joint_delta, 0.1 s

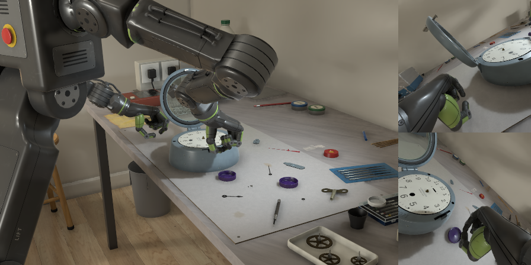R joints 25 72 -71 131 6 -66 94, 341 -282 72, 3 4 -100, 97 -25 1, 0, tips 17 40 106, 19 53 108, 7 44 71, -10 41 62, -21 39 57. L joints 50 40 -97 99 -13 -25 92, 449 45 26, 16 -34 -93, -83 47 -31, 3, tips 17 -34 107, 18 -60 107, 6 -43 74, -10 -40 66, -21 -39 59. Torso joints 469. Base. Camera -638 -989 554, 74 59 -33, 61 -79 -4

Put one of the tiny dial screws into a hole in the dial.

R469531504474480525554501t500501499i500499499m500500500r500500500l500500500 L500500500500500500500501t500500500i500500500m500500499r500500500l500500500 B500500500
